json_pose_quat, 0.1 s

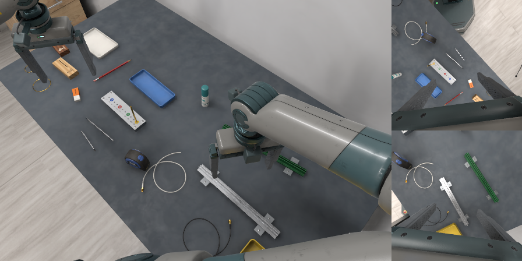R 324 -483 177, 0 0 -100, 0 -100 0, 128. L 665 -60 249, 0 0 -100, 0 100 0, 128. Camera 46 -344 848, 52 -6 -85, -17 -99 -4
{"right": {"position": [0.324, -0.483, 0.177], "rotation": [0.000, -1.000, 0.001, 0.001], "gripper": 0.128}, "left": {"position": [0.665, -0.060, 0.249], "rotation": [0.000, 0.000, -1.000, 0.000], "gripper": 0.128}}

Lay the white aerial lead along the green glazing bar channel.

{"right": {"position": [0.325, -0.483, 0.177], "gripper": 0.113}, "left": {"position": [0.665, -0.059, 0.249], "gripper": 0.113}}
